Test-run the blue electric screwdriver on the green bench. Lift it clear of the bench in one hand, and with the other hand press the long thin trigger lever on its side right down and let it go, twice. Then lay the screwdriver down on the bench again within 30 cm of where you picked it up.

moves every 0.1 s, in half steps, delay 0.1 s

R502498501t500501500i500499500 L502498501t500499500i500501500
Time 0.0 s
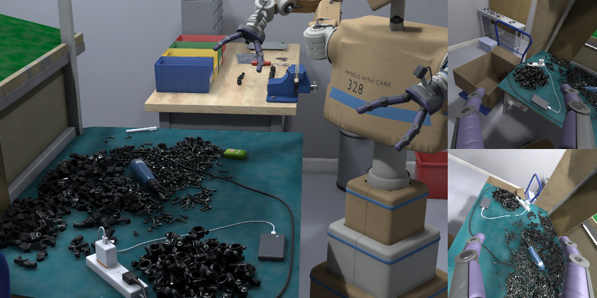C521 R512624767461550422411458518126t500426646i500574647e592594847 L587625604416550479461473588126t500575646i500426647e688612600

R488504501500502500500t500512500i500488500e485508506 Lt500488500i500512500
R467514501500506500500e462518514 Lt500488500i500512500
R444526500500510500500t500510499i500490499e440520514 Lt500490500i500511500
R432534500500512500500t500507499i500490499 Lt500493500i500511500
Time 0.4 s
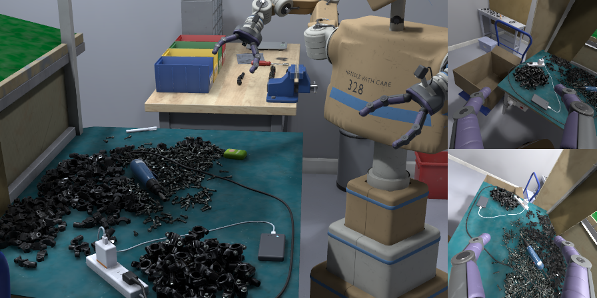C521 R508626767459550423411458520108t500437646i500562647e588596849 L587625604416550479462473588109t500563646i500437647e688612600

R425540497501512498500t500506500i500489500 Lt500494500i500511500
R422544494503514497500t500505500i500488500 Lt500495500i500511500
R421552492507514496500t500506500i500488500 Lt500494500i500511500
R425554489511512495500t500507500i500488500 Lt500493500i500504500
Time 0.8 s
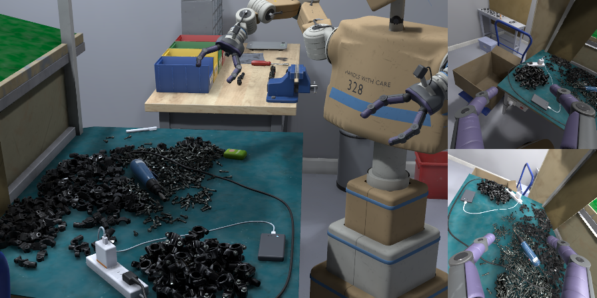C521 R491635766454552428412460526088t500445646i500549647e572597850 L587625604416550479461473588089t500556647i500450647e688612600

R430558486512510493500t500508500i500495500 Lt500492500i500504500
R431562481514510492500t500508500i500496500 Lt500492500i500503500
R434564478519508493500t500508500 Lt500501500i500507500
R438566475523506492500t500499500i500494499 Lt500490499i500523496
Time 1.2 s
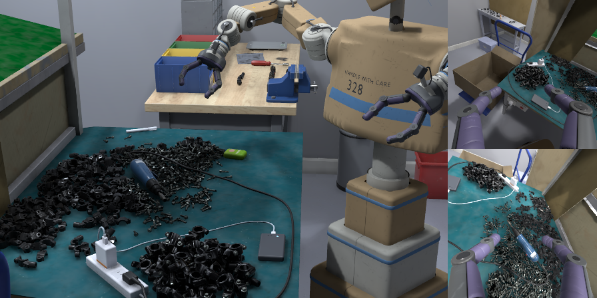C521 R476648762453560435412462528070t500454646i500541647e553599846 L587625605416550479461473588074t500546647i500456647e688612600

R443566474527504491500t500510499i500478496 Lt500498500i500500499
R445568471528502490500t500506500i500493500 Lt500498499i500494500
R448570468531498492500t500518498i500484497 Lt500502500
R454568467533496491500t500498501i500512502
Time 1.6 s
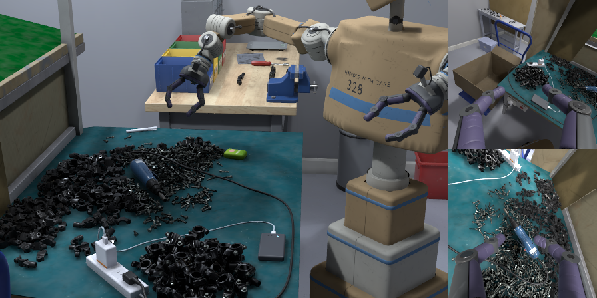C521 R464662757457574448410464522048t500463646i500528645e532608836 L587625604416550479461473588067t500543646i500460646e689612600

R462564467533496493500e417564404
R469560469533494493500t500492501
R474552472534492495500
R478548473534490495500e450514404
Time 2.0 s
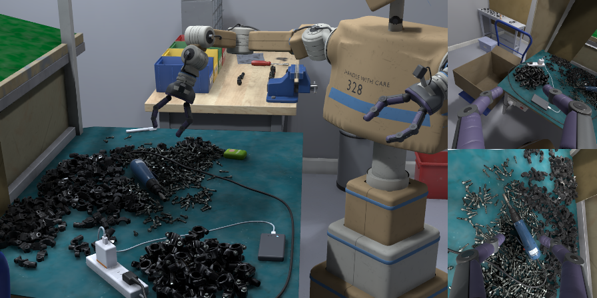C521 R456677751464586464407465510061t500461646i500538647e516621819 L587625605416550479461473588070t500544646i500458646e689612600

R483540474531490498500e461500415
R486532479527492499500e471492429
R493518488516494500500
R497506495508498500500 L502496501
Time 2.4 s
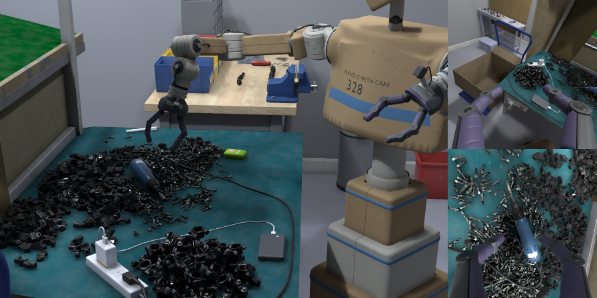C521 R453685746468593479406467497062t500460646i500539647e508622803 L587625604416550479461473588070t500544646i500458646e689612600

hold
hold
R502496501
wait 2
R502494501 L503496503
hold
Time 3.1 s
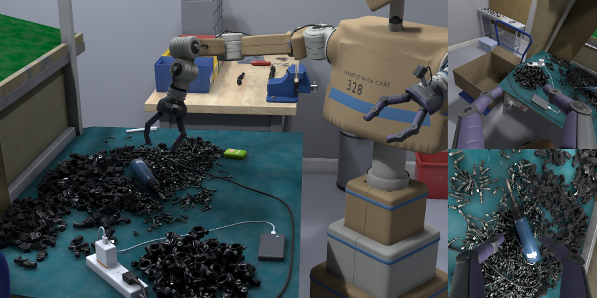C521 R452686746468593481406467496062t500460646i500539647e507622800 L587625604416550479461473588070t500544646i500458646e689612600

hold
hold
R495512503501500498500
R485530506504502493500e492498471
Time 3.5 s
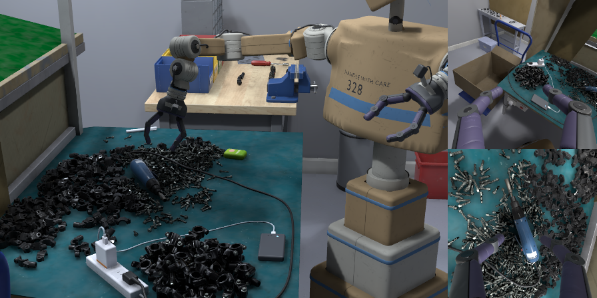C521 R452685746468593481406467496062t500460646i500539647e507622800 L587624605416550479461473588070t500544646i500458646e689612600

R475544507505502488500e487494452
R469546508505502488500e488502441
R467554509505502488500e488508423
R472562510507504486500e492508392
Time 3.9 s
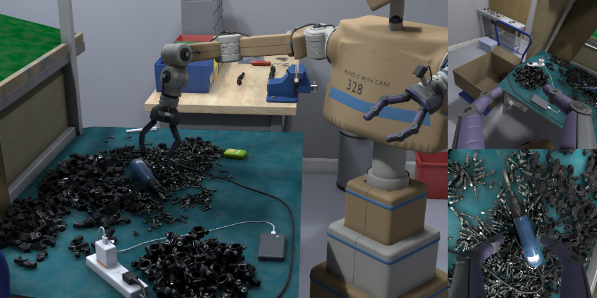C521 R447693747475595484404474496062t500460646i500539647e505622792 L587624605416550479461473588070t500544646i500458646e689611600

R477552508e495508394
R487546506503502495500e505510401
R489538507e510516414
R485528506e512526435
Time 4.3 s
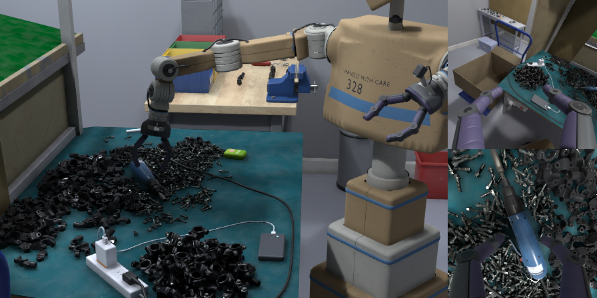C521 R443706749483598487402482497062t500460646i500539647e505623772 L587624605416550479461473588070t500544646i500458646e689611600

R488524503501500504500
R495526503
R499520504
R503510503500500500500
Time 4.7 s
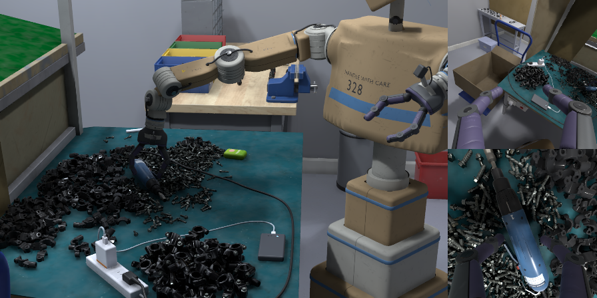C521 R440712749482598488402481497062t500460646i500539647e507628764 L587625605416550479461473588070t500544646i500458646e689612600

hold
hold
hold
hold
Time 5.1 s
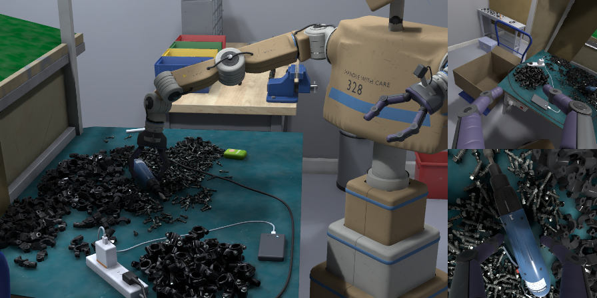C521 R439713749482598488402482497062t500460646i500539647e507629764 L587624605416550479461473588070t500544646i500458646e689612600

hold
R507496502
R507496504
hold
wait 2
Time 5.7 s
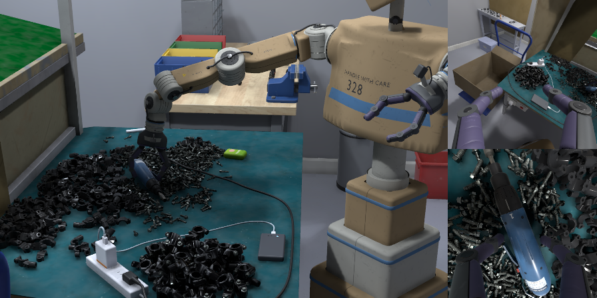C521 R439713750482598488402481497062t500460646i500539647e507629764 L587625605416550479461473588070t500544646i500458646e689612600

R504498501t500505500i500495500
R502500501
R503502503t500505500i500495500
R503502503t500505500i500495500
R502500501t500506500i500495500
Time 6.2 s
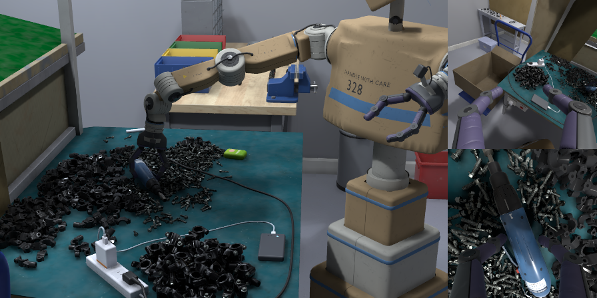C521 R439714750482598488402482497053t500465646i500535647e507630764 L587625605416550479461473588070t500544646i500458646e689612600

R502498501500500500500t500506500i500495500
Rt500501500i500495500
Rt500507498i500490498
Rt500520494i500473491
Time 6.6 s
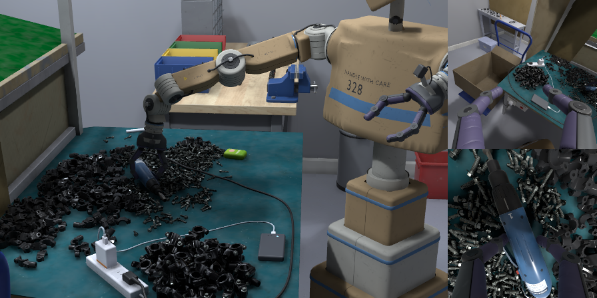C521 R439715750482598488402482497045t500469647i500531647e507630764 L587625605416550479461473588070t500544646i500458646e689612600

Rt500531488i500459482
Rt500532486i500457479
Rt500533486i500456478
Rt500532487i500455478
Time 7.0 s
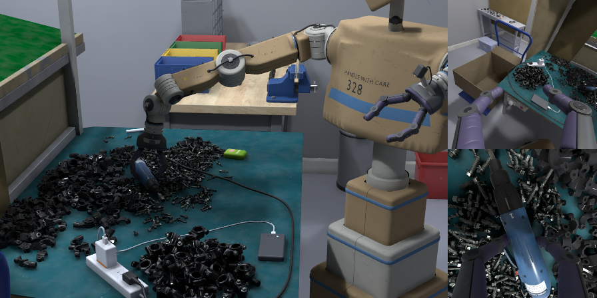C521 R439715750482598488402482497040t500472646i500529646e507631764 L587625605416550479461473588070t500544646i500458646e689612600

Rt500531487
hold
hold
hold
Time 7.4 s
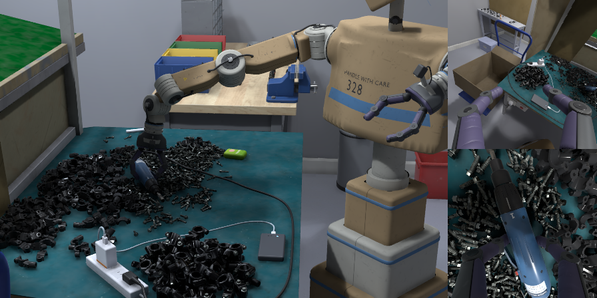C521 R439715750482598488402482497040t500472645i500529646e507631764 L587624605416550479461473588070t500544646i500458646e689612600

hold
R504492501
hold
hold
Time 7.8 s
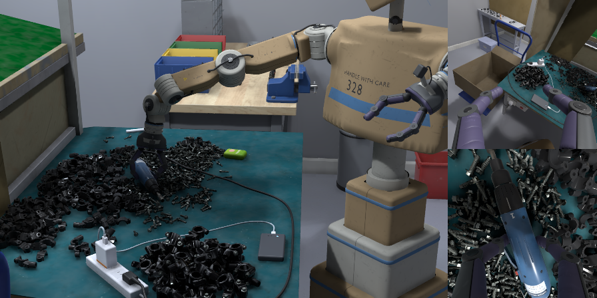C521 R439715750482598488402482497040t500472645i500529646e507631764 L587624605416550479461473588070t500544646i500458646e689612600

hold
R506482500498500501500
R506470500496500499500
R506458500491500496500
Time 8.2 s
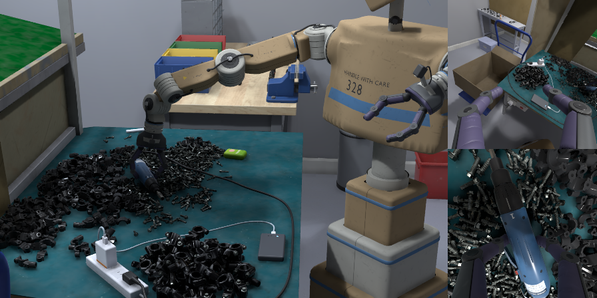C521 R439714750482598487402482497040t500472645i500529646e507630764 L587624605416550479461473588070t500544646i500458646e689612600

R506446500488500495500 L501498504
R508436500486500493500 L482498517505506505500
R510430499486500493500 L460498536509512510500
R514422496481500493500 L440500553514518515500
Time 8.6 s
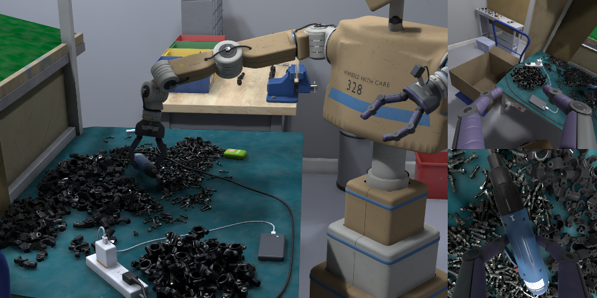C521 R439704749486597479401485498040t500472645i500529646e505624767 L584625607415549482464470589070t500544646i500457646e688612599

R514416492479502491500 L430500564517518518500
R521406484478502489500 L423502570519518518500
R530404473480500487500 L422502572521518517500
R542406454486502485500 L423504574521516517500
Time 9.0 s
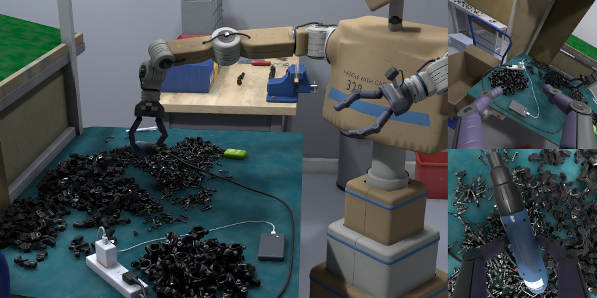C521 R441687746492593465400492501039t500472645i500529646e504615772 L568625620408540498479457588070t500544646i500457646e677617597

R553414436492502484500e503448489 L425506576521512515500
R562422423496502485500e505448497 L427510577520508513500
R566424420496504486500e506448507 L427512582520508511500e407548516
R566426420496504486500e508450500 L427514584517506510500e407548525
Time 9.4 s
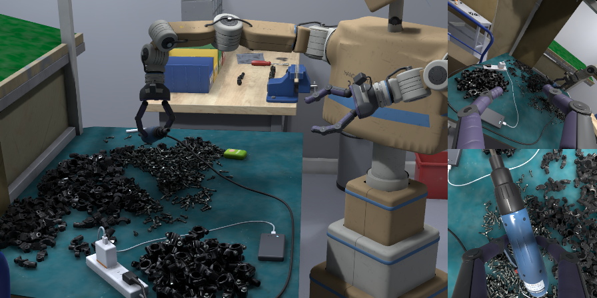C521 R450671733501592460400502502039t500472645i500529646e505604772 L552627636405531511491443581070t500544646i500457646e659626596

R566428420496502485500e511452480 L429516583515502509500
R566430420498502484500e514456465 L431520584514500507500
R564428421498504486500e518460450 L433520584512500507500
R561432426498504486500e519468441 L436524587512498505500
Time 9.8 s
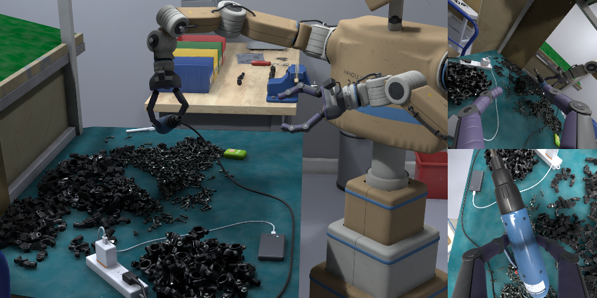C521 R462657717509590458401511504039t500473645i500529646e507594771 L536631653404525516496434575070t500544646i500457646e640635603

R556438431498502486500e522468442 L439526589509496504500
R551446441499502488500 L443526590505494503500
R548448446497502490500 L444528594503494503500
R541454452498502492500 L449528594503492503500e440512563
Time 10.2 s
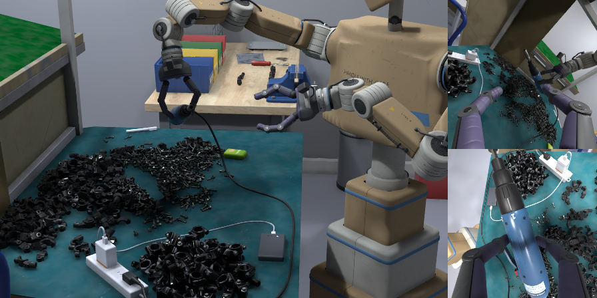C521 R472646703516589458402520506039t500473645i500529646e511587761 L523637671404522515495430571070t500544646i500457646e623646616

R537460459498502492500 L450528594502492506500e434468547
R531466467498502494500 L448528586498492507500e426436542
R526472474498502494500 L444526577497492505500e425426551
R517484487 L443518550497494505500e441436549
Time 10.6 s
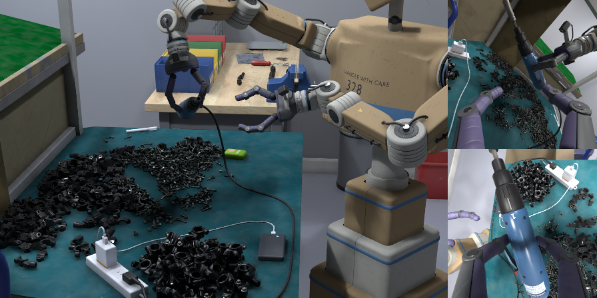C521 R478639695519588456403525506039t500473645i500529646e515583753 L511643690402520510493429571070t500544646i500457646e609643628

R511492495 L447512527e461456539
L467506507e481482524
L490500501
hold
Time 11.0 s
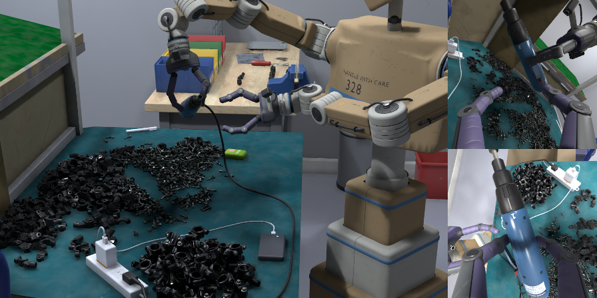C521 R479638693520588456404526506039t500473645i500529646e517583751 L502646695402518508493430571070t500544646i500457646e601633636

hold
R507496502500502500500
hold
L504496499
hold
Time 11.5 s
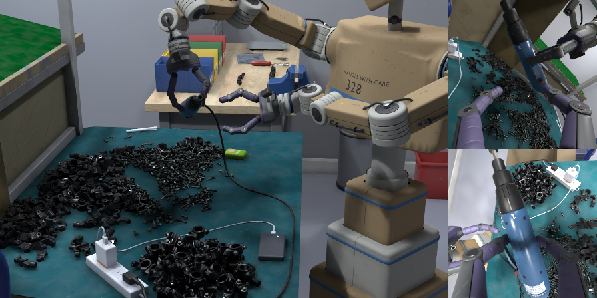C521 R479638693520588456404526507039t500473645i500529646e516583751 L502646695402518508493430571070t500544646i500457646e601633636

hold
L488496493
L470496487
L463496487
L468498488
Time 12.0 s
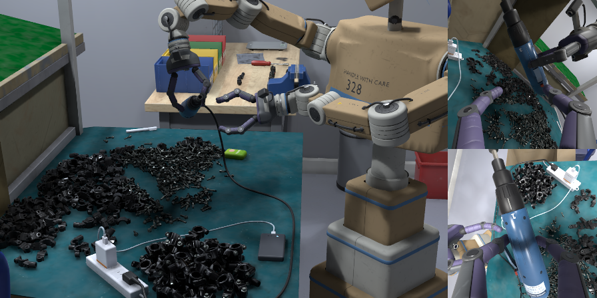C521 R479638693520588456404526507039t500473645i500529646e516583751 L499646694402518508493430571070t500544646i500457646e600633637

L475498490
L480498493
L480500495
L480502493
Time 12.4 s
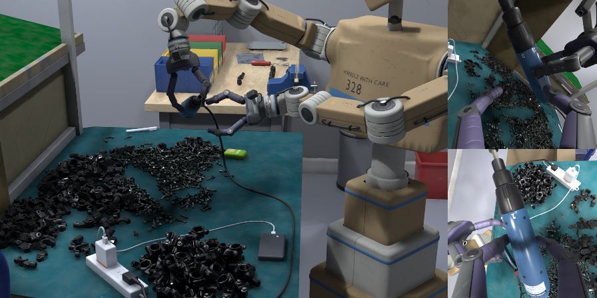C521 R479638693520588456404526507039t500473645i500529646e516583751 L492646692402518508493430571070t500544646i500457646e599632639

L479502491
L479500491
Rt500528489i500454477 L486500493t500498500
hold
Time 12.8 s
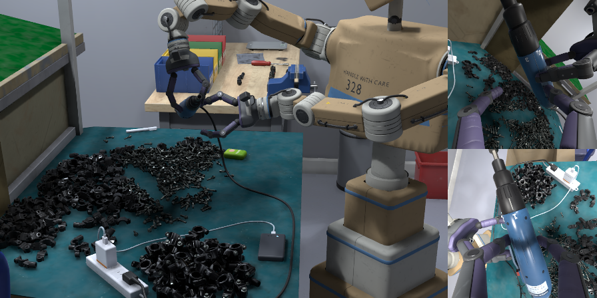C521 R478638693520588456403525507039t500476645i500532647e516583751 L487647691402518509494430571072t500546646i500457646e597632642

Rt500524490i500451475 Lt500496500
Lt500495500
hold
L498498494t500494500
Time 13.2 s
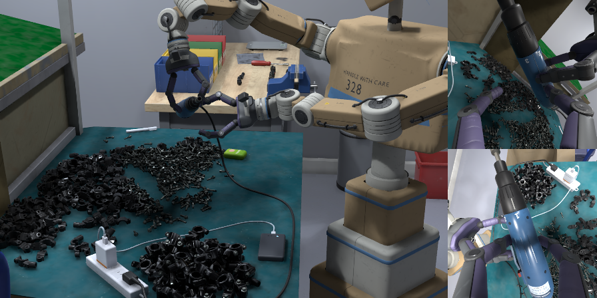C521 R479638693520588456403525506039t500477644i500533647e516583751 L487647691402517510494430571072t500546646i500457646e597632642

Lt500494501
hold
Lt500494501
Rt500523491i500450475 L500498494t500493500
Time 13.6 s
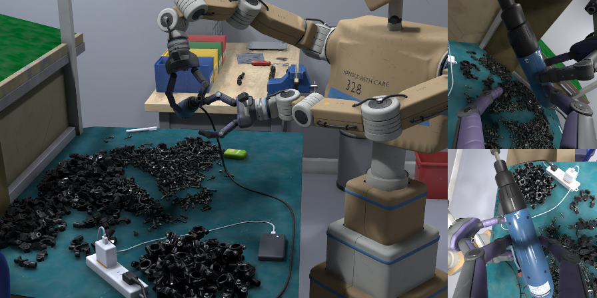C521 R478638693520588456403525506040t500477644i500534647e516583751 L487647691402517510495430571071t500545646i500457646e597632642

L512496497t500493500
L525494502
Ri500449473 L532492504
L530492504t500495500
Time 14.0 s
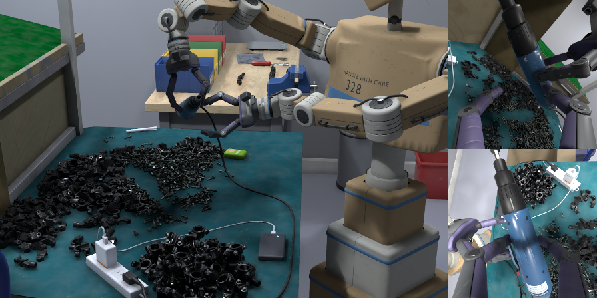C521 R479638693520587456404526507039t500475645i500532647e516583751 L489647691402518509494430571069t500543646i500457646e598632641

Rt500527489i500452475 L519494503500498500500t500498500
L511496501t500503500
Lt500505500
hold
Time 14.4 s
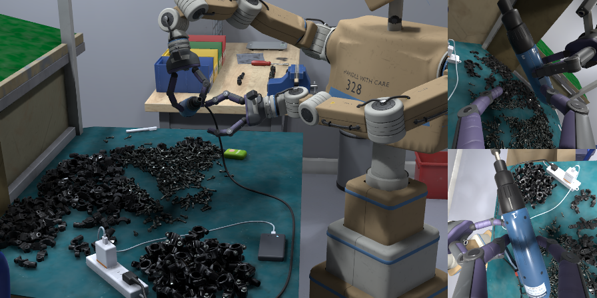C521 R479638693520588456404526507039t500474646i500530646e516583751 L492646692402518508493430571065t500539646i500457646e599632639

L504496499
hold
hold
L495498497
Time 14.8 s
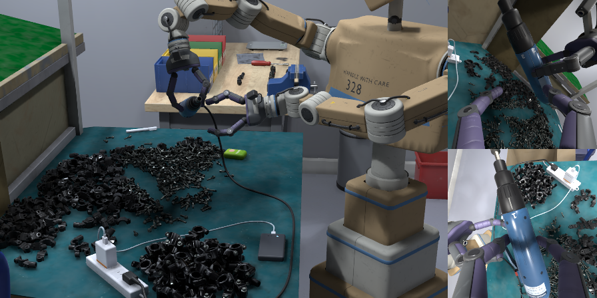C521 R479638693520588456404526507039t500474646i500530646e516583751 L493646692402518508493430571069t500543646i500457646e599632639

L486500495
L482500494
L484500494
Rt500528488i500454476 L482500494
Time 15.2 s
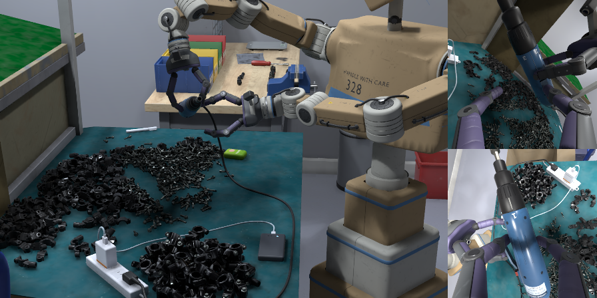C521 R479638693520588456404526507039t500474646i500530646e516583751 L490646691402518508493430571070t500544646i500457646e598632640

L481500493
L488500493t500498500
Rt500525490 Lt500497500
Lt500495500
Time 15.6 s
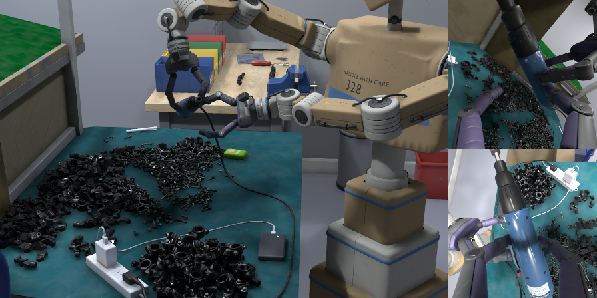C521 R478638693520588456403525506039t500476645i500533646e516583751 L487647691402517509494430571073t500547646i500457646e597632642

hold
Lt500494500
hold
Lt500493501
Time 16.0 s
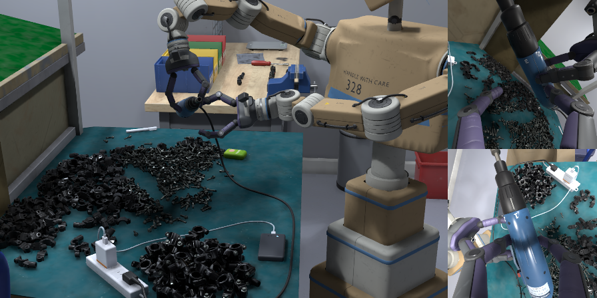C521 R478638693520588456403525506039t500476645i500533646e516583751 L487647691402517510495430571072t500546645i500457646e597632642

hold
Lt500493501
Lt500493500
Lt500492500
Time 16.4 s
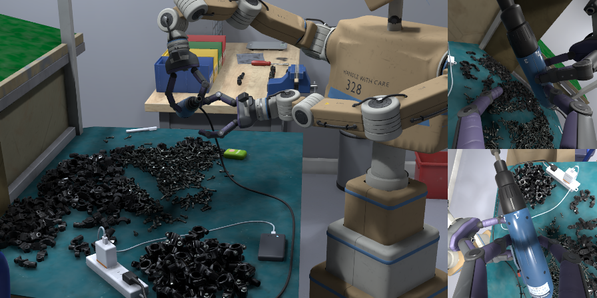C521 R478638693520588456403525506039t500476645i500533646e516583751 L487647691402517510495430571071t500545646i500457646e597632642

hold
hold
hold
Lt500492500
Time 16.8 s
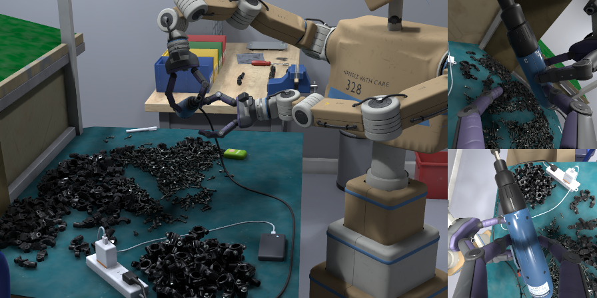C521 R478638693520588456403525506039t500476645i500533646e516583751 L487647691402517510495430571071t500545646i500457646e597632642

hold
hold
L510498497
L525494500
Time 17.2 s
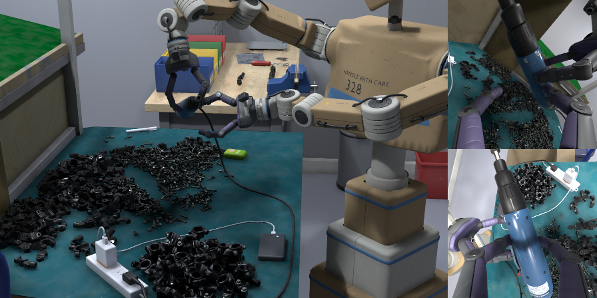C521 R478638693520588456403525506039t500476645i500533646e516583751 L487647691402517510495430571070t500544646i500457646e597632642

L543492505t500492500e509510485
R508494506i500450474 L556490510t500494500
R501502512501500502500 L571486516t500500501
R495512522501500504500 L582484520t500506500
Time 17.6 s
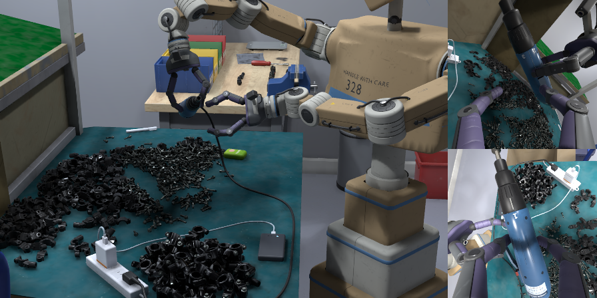C521 R479638693520588456404526507039t500475646i500531646e516583751 L494646692402518508493430571062t500536646i500457646e599633638

R488520532499500504500t500528489i500453476 L577486519t500506500
R482526540500500506500 L564488516t500505499
R477532545500498508500 L538492511
R473540553503498510500 Lt500501500
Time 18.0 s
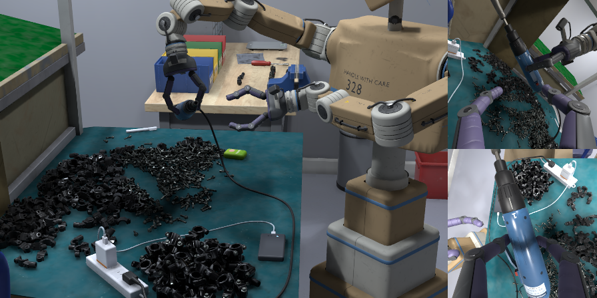C521 R475643699518588456403523506039t500474646i500530646e513585757 L508643695402518508493430571068t500543646i500457646e602632633

R468546560503498510500
R462552568501496510500
R457556573501496512500
R456558576502496514500
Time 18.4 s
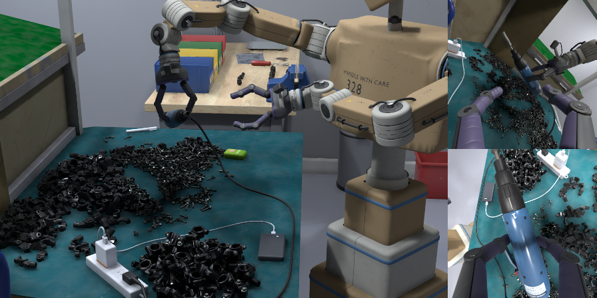C521 R467653711513590457401516503039t500474646i500530646e509590766 L510643696402518508493430571070t500544646i500457646e602632633

R455560578502496514500
R455560580502496514500e489534536
R455560578502496514500e487536530
R455560578502496514500e489538522
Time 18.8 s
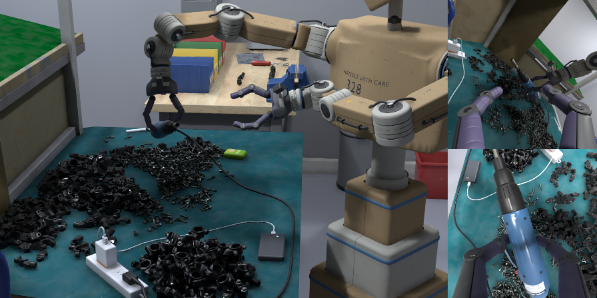C521 R456667726506591459400506500039t500474646i500530646e506597775 L510643696402518508493430571070t500544646i500457646e602632633

R453560579502498514500e492546508
R454562576504498515500e492552500
R459570565508496516500e494556491
R470576549517496518500
